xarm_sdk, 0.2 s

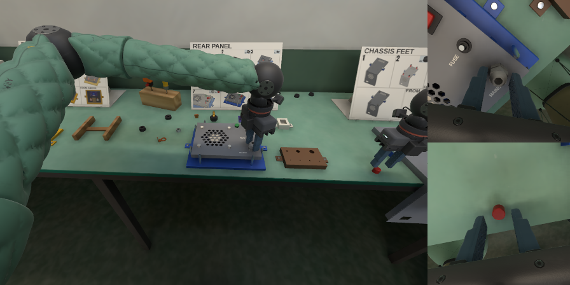R 550 -508 41, 0 0 -100, 0 -100 0, 34. L 584 -102 75, 0 0 -100, -89 -45 0, 30. Base. Head 3 41. Camera 144 0 464, 75 4 -66, 5 -100 0
right.set_servo_cartesian([549.6, -508.1, 41.0, -179.8, 0.0, 0.0])
right.set_gripper_position(265)
left.set_servo_cartesian([583.8, -102.1, 74.8, 180.0, 0.1, -63.4])
left.set_gripper_position(232)
base.move(0.0, 0.0, 0.0)
head.move(3.0, 41.0)

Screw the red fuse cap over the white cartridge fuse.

right.set_servo_cartesian([549.6, -508.3, 40.8, -179.8, 0.0, 0.0])
left.set_servo_cartesian([584.2, -102.7, 74.9, 180.0, 0.1, -36.1])
head.move(3.1, 41.0)
